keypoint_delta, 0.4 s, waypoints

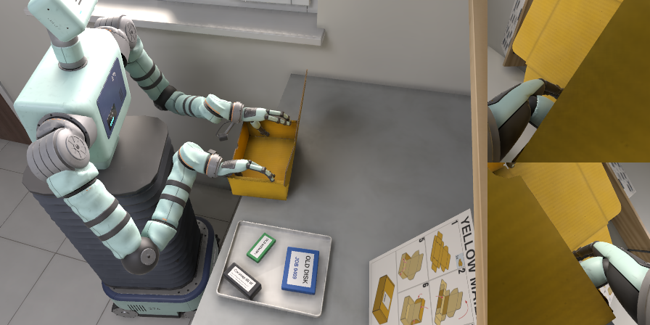R -44 899 693, 62 74 -28, 75 -66 -10, 81, tips 19 -8 102, 18 89 104, 4 90 105. L 18 896 900, 69 73 -1, -71 67 22, 80, tips 15 5 103, 18 -89 104, 4 -85 106. Base. Camera 952, -7 76 65, 100 9 0

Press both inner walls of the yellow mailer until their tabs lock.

R506504500496497498485519499t491502500i500500500m501469500 L497505501512493502501497512t493500500i500500500m499511500 B500500500
